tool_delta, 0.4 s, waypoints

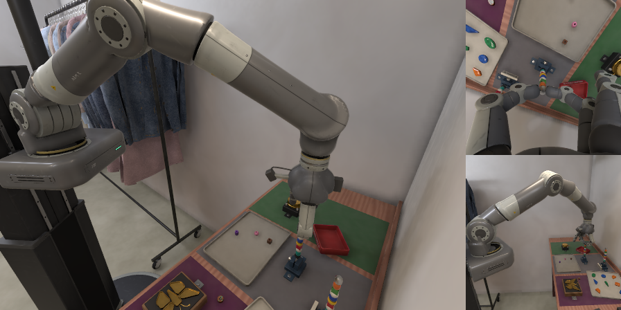R 177 395 417, 0 100 0, 30 0 95, 8, tips 0 -18 157, 30 103 173, 0 13 159, -30 102 173. Base. Camera 1431, 0 42 91, 100 0 0

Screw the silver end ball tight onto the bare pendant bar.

R499500500500500594492t500509496i500495502m500486493r500493502 B500500500
